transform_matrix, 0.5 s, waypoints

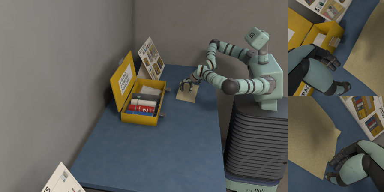R 488 -134 29, -12 -14 -98, 91 -40 -5, 13, tips 13 27 104, 18 53 105, 4 52 105. L 569 131 87, 0 0 -100, -91 42 0, 36, tips 13 -15 104, 18 -63 105, 3 -64 105. Base. Camera 569 1779 946, 15 -86 -49, -98 -19 2
right matrix: 0.387 0.914 -0.120 0.488 0.905 -0.402 -0.143 -0.134 -0.179 -0.054 -0.982 0.029; gripper: 0.013; thumb: 0.013 0.027 0.104; index: 0.018 0.053 0.105; middle: 0.004 0.052 0.105
left matrix: -0.418 -0.909 0.003 0.569 -0.909 0.418 0.002 0.131 -0.003 -0.002 -1.000 0.087; gripper: 0.036; thumb: 0.013 -0.015 0.104; index: 0.018 -0.063 0.105; middle: 0.003 -0.064 0.105
base: 0.000 0.000 0.000

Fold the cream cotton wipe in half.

right matrix: 0.206 0.965 -0.166 0.466 0.966 -0.227 -0.122 -0.118 -0.156 -0.135 -0.979 0.025; thumb: 0.013 0.026 0.105
left index: 0.018 -0.064 0.106
